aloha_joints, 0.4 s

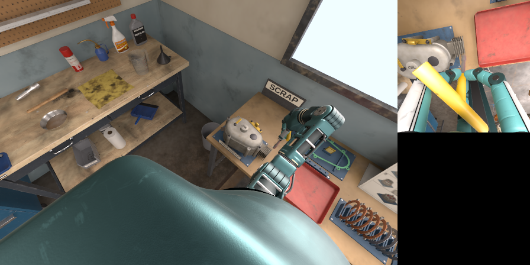R joints 2 38 79 31 -90 135, 611 42 263, -1 0 -100, -64 -77 0, 7, tips 0 -14 150, 8 5 149, -10 6 149. Torso joints 841. Base. Camera 78 49 900, 36 37 -86, 72 -69 0
[0.029, 0.664, 1.374, 0.537, -1.569, 2.363, 0.05, 0.000, -0.014, 0.150, 0.008, 0.005, 0.149, -0.010, 0.006, 0.149, 0.841, 0.000, 0.000, 0.000]

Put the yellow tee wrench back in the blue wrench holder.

[0.039, 0.660, 1.378, 0.299, -1.406, 2.722, 0.16, 0.000, 0.013, 0.131, -0.020, -0.013, 0.123, 0.020, -0.015, 0.121, 0.841, 0.000, 0.000, 0.000]
